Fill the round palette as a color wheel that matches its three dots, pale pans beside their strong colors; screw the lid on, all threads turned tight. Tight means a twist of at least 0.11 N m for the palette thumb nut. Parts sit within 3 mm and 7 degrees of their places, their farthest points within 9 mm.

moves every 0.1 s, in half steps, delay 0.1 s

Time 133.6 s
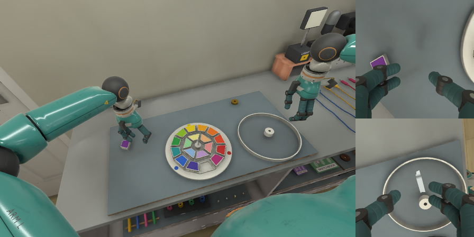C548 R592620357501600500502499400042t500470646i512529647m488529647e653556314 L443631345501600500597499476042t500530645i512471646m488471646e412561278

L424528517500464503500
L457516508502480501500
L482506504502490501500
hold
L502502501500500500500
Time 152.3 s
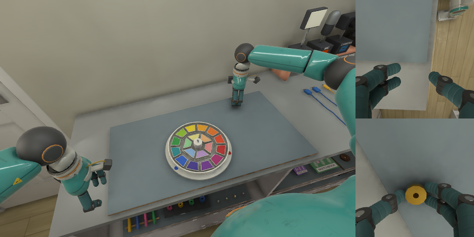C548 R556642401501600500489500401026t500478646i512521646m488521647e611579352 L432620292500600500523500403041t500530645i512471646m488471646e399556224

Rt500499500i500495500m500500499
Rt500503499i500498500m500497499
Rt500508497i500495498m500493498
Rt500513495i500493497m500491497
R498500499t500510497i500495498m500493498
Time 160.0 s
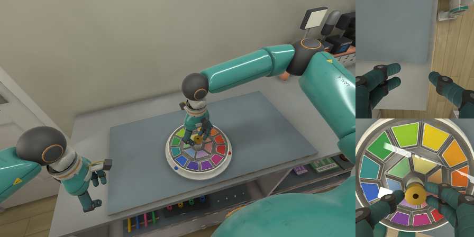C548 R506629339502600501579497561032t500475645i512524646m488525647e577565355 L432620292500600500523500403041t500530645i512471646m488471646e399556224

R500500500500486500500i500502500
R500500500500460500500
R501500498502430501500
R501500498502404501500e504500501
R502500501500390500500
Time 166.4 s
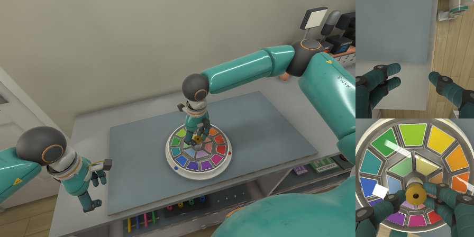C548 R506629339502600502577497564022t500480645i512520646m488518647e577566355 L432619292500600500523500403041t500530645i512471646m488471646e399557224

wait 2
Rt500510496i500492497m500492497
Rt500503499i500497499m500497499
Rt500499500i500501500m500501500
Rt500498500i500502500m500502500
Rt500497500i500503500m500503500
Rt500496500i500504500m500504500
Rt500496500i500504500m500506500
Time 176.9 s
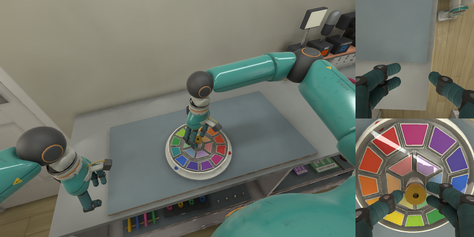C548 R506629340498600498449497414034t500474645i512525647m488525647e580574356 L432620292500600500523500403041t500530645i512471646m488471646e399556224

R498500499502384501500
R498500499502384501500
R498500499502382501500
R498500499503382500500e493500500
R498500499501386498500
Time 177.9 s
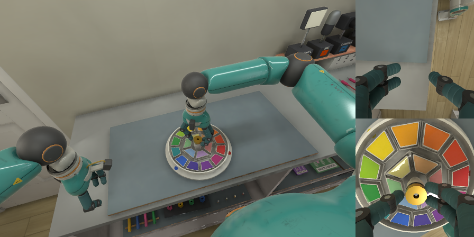C548 R506629340502600498593497464028t500477645i512521647m488522647e577576356 L432620292500600500523500403041t500530645i512471646m488471646e399557224

Rt500504500i500495500m500498500
Rt500502500i500498499m500497499
Rt500506498i500494498m500493498
Rt500511496i500491496m500489496
R500500500502504501500t500509497i500492497m500491497
R499500502500526500500t500509497i500491498m500490497
R499500502500554500500i500492498e503490500
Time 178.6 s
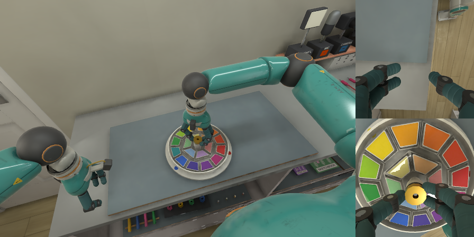C548 R506629340502600499590497456023t500479645i512519646m488519647e577576356 L432620292500600500523500403041t500530645i512471646m488471646e399557224

R499500502500584500500
R500500503500606500500t500511496i500491497m500489497
R500500503498616499500t500512496i500490497m500488496
R500500503498618499500t500513495i500489496m500487496e507492500
R502500501500618500500
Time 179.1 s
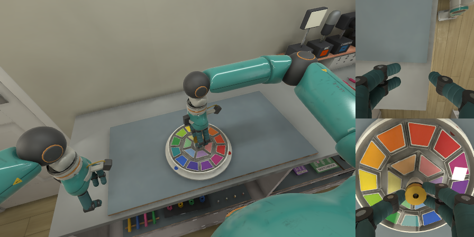C548 R506630340500600497518497402022t500480645i512519647m488519647e579574356 L432620292500600500523500403041t500530645i512471646m488471646e399556224

R502500501500618500500
R502500501500618500500
R502500501500618500500e507490500
R503500500498616499500
R503500500498618499500
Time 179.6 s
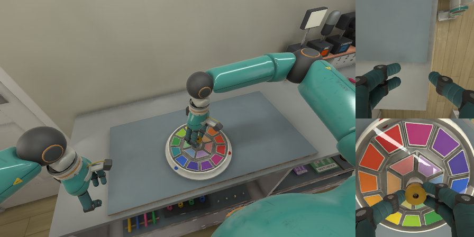C548 R506630340498600499422497438022t500480645i512519646m488519647e581572356 L432620291500600500523500403041t500530645i512471646m488471646e399557224

R501500498498618499500
R501500498500618500500e501484498
R501500498500618500500
R501500498498618499500
R501500498498618499500
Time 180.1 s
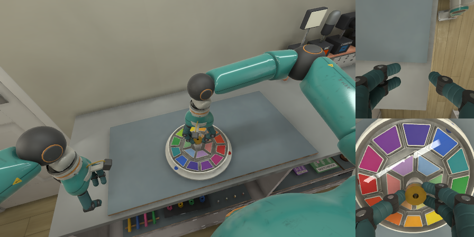C548 R506630340498600502408497540022t500480645i512518646m488519647e580570356 L432620292500600500523500403041t500530645i512471646m488471646e399556224

R500500497498618499500
R500500497500616500500e494486498
R498500499500616500500
R498500499498618499500
R498500499498618499500
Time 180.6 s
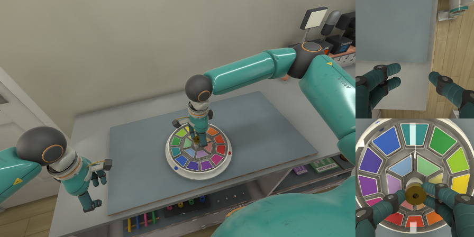C548 R506630339500600502493498600022t500480645i512518646m488519647e578568355 L432620292500600500523500403041t500530645i512471646m488471646e399557224

R498500499500618500500e494490498
R498500499500614500500
R497500500500596500500
R497500500500572500500
R500500500500540500500
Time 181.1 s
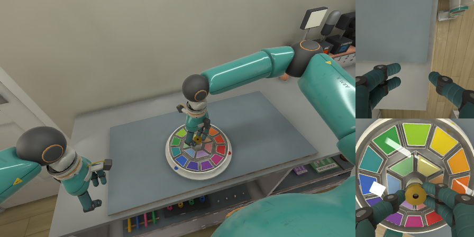C548 R506630339502600502577497563022t500480645i512518646m488519647e577567355 L432619292500600500523500403041t500530645i512471646m488471646e399557224

R500500500499514502500
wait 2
Rt500507498i500495499m500494498
Rt500501500i500500501m500499500
Rt500499500i500502500m500502500
Rt500497500i500503500m500503500
Rt500496500i500504500m500504500
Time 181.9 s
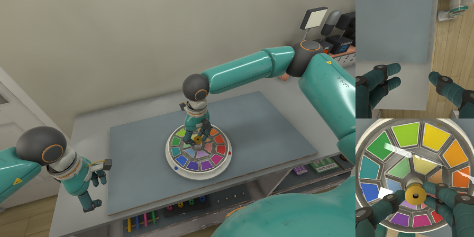C548 R506630339502600501579498562026t500478645i512520647m488521647e577567355 L432620292500600500523500403041t500530645i512471646m488471646e399557224

Rt500496500i500504500
Rt500498500m500504500
Rt500499500i500502500
hold
Ri500501500m500500499
R500500500500486500500t500499500
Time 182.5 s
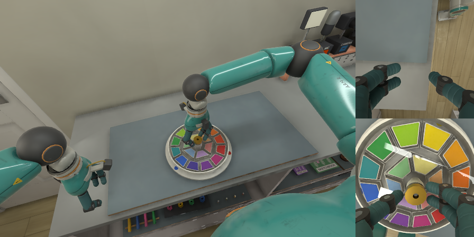C548 R506630339502600501579498562034t500474645i512525647m488526647e577567355 L432620292500600500523500403041t500530645i512471646m488471646e399557224

R500500500500462500500
R501500498500432500500e498496499
R501500498502406501500
R503498500502392501500
R503500500500386500500
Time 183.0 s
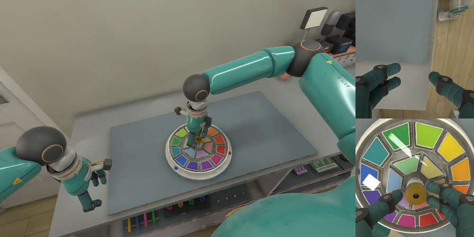C548 R506630339501600502533498594035t500473645i512525647m488525646e578567355 L432619292500600500523500403041t500530645i512471646m488471646e399556224

R502500501500386500500
R502500501502386501500e509504501
R502500501502384501500
R500500503502384501500
R500500503500386500500e504504501
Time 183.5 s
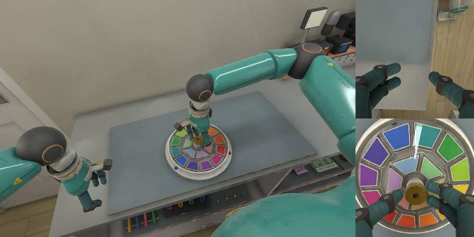C548 R506630339498600502434497575035t500473645i512525647m488525646e580570356 L432620292500600500523500403041t500530645i512471646m488471646e399557224

R500500503500386500500
R500500503502386501500
R500500503502386501500
R500500503503386500500e500504500
R499500502502384501500
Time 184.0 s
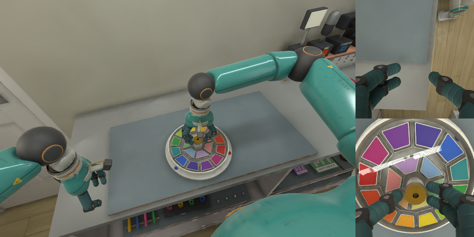C548 R507630340497600500402497480035t500473645i512525647m488525646e581572356 L432619292500600500523500403041t500530645i512471646m488471646e399556224

R497500500500384500500
R497502500500386500500
R497500500502386501500e493502500
R498500499502384501500
R498498499502384501500
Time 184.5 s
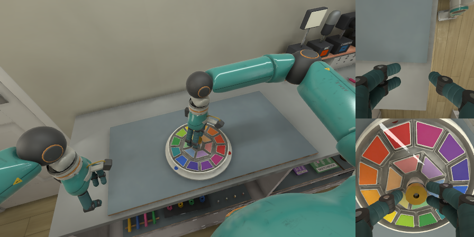C548 R506630340498600498470497405035t500473645i512525647m488525646e580574356 L432620292500600500523500403041t500530645i512471646m488471646e399557224

R498500499500386500500
R498500499500386500500e493502500
R498500499502386501500
R498500499502386501500
R498500499502384501500e491500499
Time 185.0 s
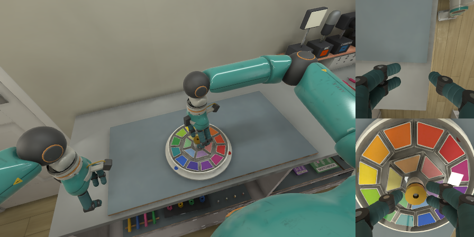C548 R506630340501600498568498427035t500473645i512525647m488525646e578575356 L432620292500600500523500403041t500530645i512471646m488471646e399557224

R498500499502396501500
R500500497502418501500
R501502498500446500500t500505500i500494499m500496500
R500500500500474500500
Rt500505500i500494500m500496500
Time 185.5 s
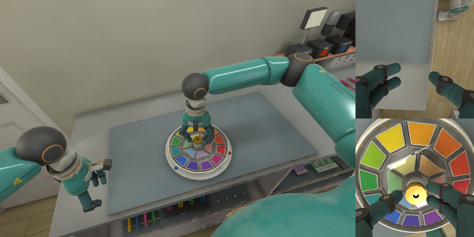C548 R506630339502600499600498492031t500475645i512523647m488524646e577576356 L432620292500600500523500403041t500530645i512471646m488471646e399556224

Rt500505500i500495500m500496500
Rt500505500i500501500m500496500
Rt500501500i500499500m500500501
Rt500508497i500493498m500495499
Rt500514494i500486496m500489496
Rt500514494
Rt500514495i500487496m500489496
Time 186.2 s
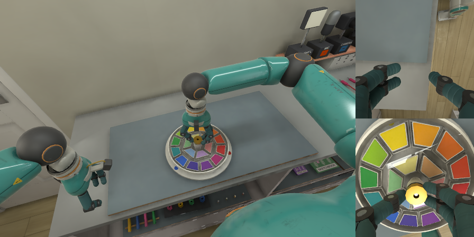C548 R506630340502600499600498493023t500480645i512519647m488520646e577576356 L432620292500600500523500403041t500530645i512471646m488471646e399556224

R500500500500514500500t500514495
R500500500500540500500
R502500501500570500500
R500500503498596499500e503490500
R500500503498612499500
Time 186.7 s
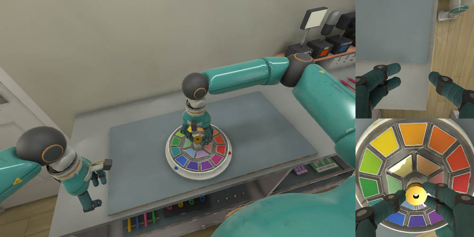C548 R506630340502600499590498457022t500480645i512519647m488520646e577575356 L432620292500600500523500403041t500530645i512471646m488471646e399556224

R502500501500616500500t500515494m500488496
R502500501500616500500t500517493i500486495m500487496
R502500501498618499500t500519492i500484494m500485495e507492500
R502500501498618499500t500520492
R502500501500618500500
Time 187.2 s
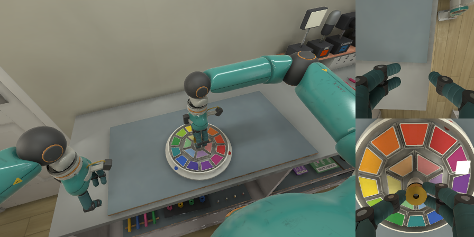C548 R506630340500600497495497400022t500481645i512519647m488520646e579574356 L432620292500600500523500403041t500530645i512471646m488471646e399556224

R502500501500618500500
R501500498498618499500e503490500
R501500498498618499500
R501500498500618500500
R500500500500618500500
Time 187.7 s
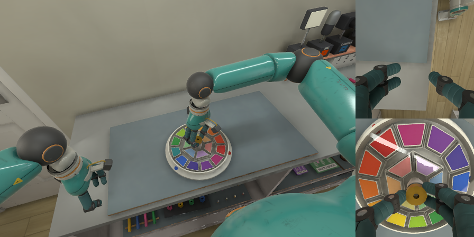C548 R507630340498600499414498449022t500481645i512519647m488520646e581572356 L432620292500600500523500403041t500530645i512471646m488471646e399557224

R500500500500618500500e503488500
R498500499500618500500
R498500499498618499500
R498500499498618499500
R498500499500618500500e494486498
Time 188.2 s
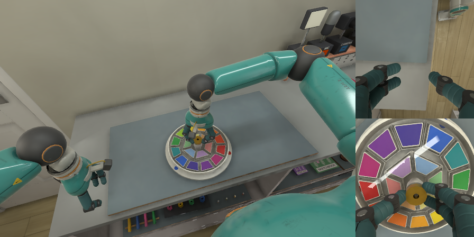C548 R507630339499600502421498561022t500481645i512519647m488520646e580570356 L432619292500600500523500403041t500530645i512471646m488471646e399556224

R498500499500616500500
R500500500500616500500
R499500502500618500500
R499500502498620499500e494488498
R500500500498608499500
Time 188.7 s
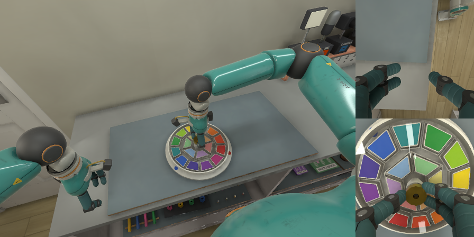C548 R506630339501600502516498599021t500481645i512518646m488520646e578568355 L432620292500600500523500403041t500530645i512471646m488471646e399557224

R500500500500586500500
R500500500500556500500
R501500498500526500500
Rm500484494
hold
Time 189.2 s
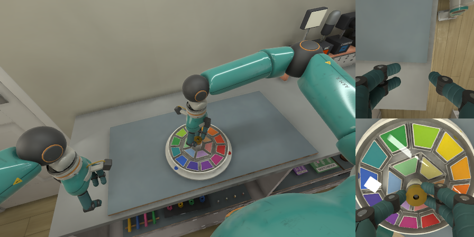C548 R506630339501600502557497582020t500481645i512517646m488520646e577567355 L432620292500600500523500403041t500530645i512471646m488471646e399557224

hold
Rt500510497i500493498m500492498
Rt500501500i500499500m500499500
Rt500498500i500502500m500501500
Rt500497500i500503500m500502500
Rt500497500i500504500m500503500
Rt500497500i500504500m500504500
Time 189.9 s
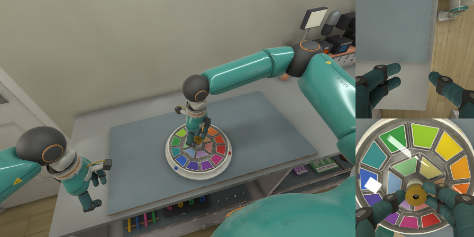C548 R506630339501600502557497582027t500478646i512521647m488523647e577567355 L432620292500600500523500403041t500530645i512471646m488471646e399557224

Rm500502500
Ri500502499
hold
Ri500500499
R500498500t500496500i500504501m500503500
R502494501497500500500i500504501
R502480501t500496500
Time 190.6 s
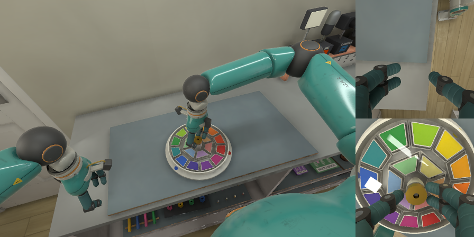C548 R506629339501600501557498582036t500473646i512526647m488527647e578567355 L432620292500600500523500403041t500530645i512471646m488471646e399557224

R502462501i500502500
R510442503
R527428507
R555428513
R588436519
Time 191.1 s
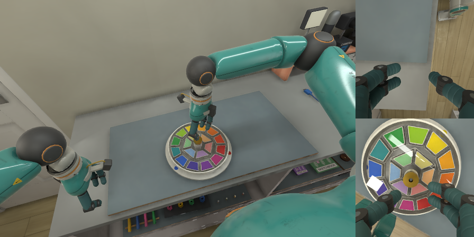C548 R512614341501600501557499582040t500471646i512528647m488528647e585560354 L432620292500600500523500403041t500530645i512471646m488471646e399557224

R615454526500500500500e622476485
R629474529e635486474
R622488526e625496467
R601498521e602500465
R568500515
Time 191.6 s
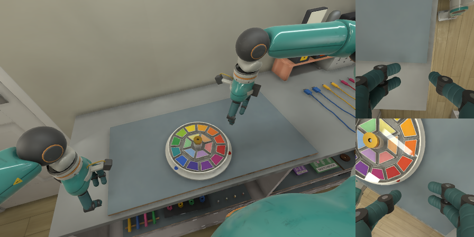C548 R543607347500600501557499582040t500471646i512528647m488528647e617556347 L432619292500600500523500403041t500530645i512471646m488471646e399557224

R539500508
R515500503
R503500502500500500500
hold
hold
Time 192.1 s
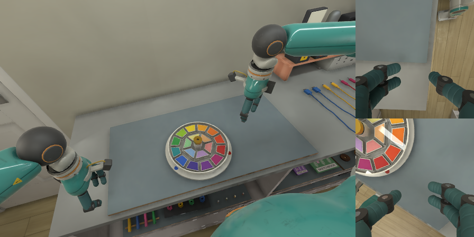C548 R548607348501600501557499582040t500471646i512528647m488528647e622557344 L432620292500600500523500403041t500530645i512471646m488471646e399556224

hold
hold
hold
hold
hold
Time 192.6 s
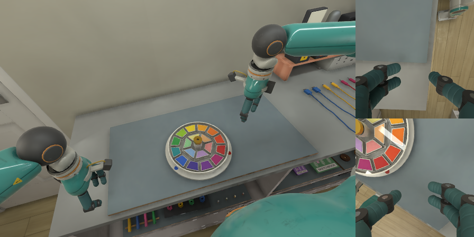C548 R548607348501600501557499582040t500471646i512528647m488528647e622557344 L432620292500600500523500403041t500530645i512471646m488471646e399556224

done
